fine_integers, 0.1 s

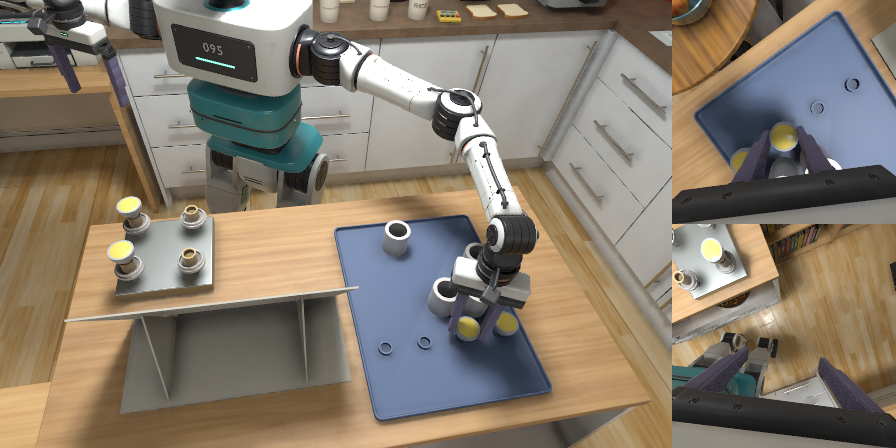R 259 -259 232, 0 0 -100, 0 -100 0, 128. L 422 688 44, 12 1 -99, 7 -100 0, 48. Base. Camera 928 560 837, -63 -20 -75, -35 93 5
25931,-25920,23215,-31406,0,5,12800,42165,68777,4416,-31290,-1133,-1853,4791,0,0,0

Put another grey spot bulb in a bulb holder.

25931,-25921,23215,-31405,-3,6,12800,42163,68777,5666,-31288,-1136,-1870,3901,0,0,1
